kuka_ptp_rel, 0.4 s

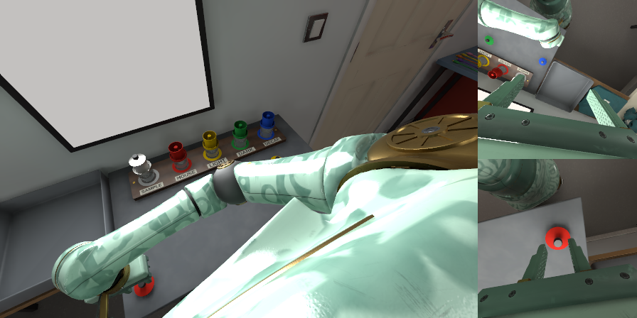R joints 49 -5 -86 85 82 -113 138, 301 101 53, 0 0 -100, 26 97 0, 37. L joints 139 34 -111 106 162 -107 98, 384 149 470, 0 0 -100, 0 100 0, 110. Torso joints 441. Base. Head -41 52. Camera 92 -49 631, 46 -41 -79, -66 -75 0

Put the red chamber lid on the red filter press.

R: PTP_REL {A1 -0.05, A2 -0.44, A3 -0.15, A4 -0.61, A5 -0.05, A6 -0.06, A7 0.04}
L: PTP_REL {A1 0.02, A2 0.06, A3 0.00, A4 0.05, A5 -0.01, A6 0.00, A7 0.00}
